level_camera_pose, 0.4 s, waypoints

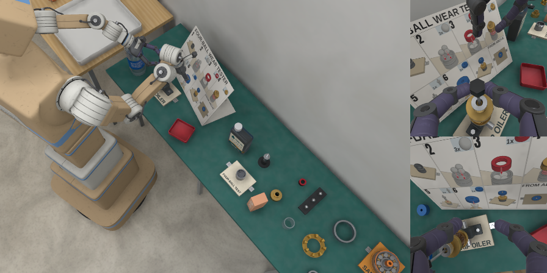R -49 1287 873, 18 93 33, 37 25 -89, 41, tips 0 -29 146, 0 28 147. L -162 1298 929, 79 57 -21, -25 0 -97, 13, tips 0 14 146, 0 -16 146. Base. Camera 2274, 3 92 40, 100 -3 0
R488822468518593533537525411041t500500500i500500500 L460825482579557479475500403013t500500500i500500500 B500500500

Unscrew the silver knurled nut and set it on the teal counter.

R474829474510598518487519403041 L451810485580557481477500403000t500487494i500518492
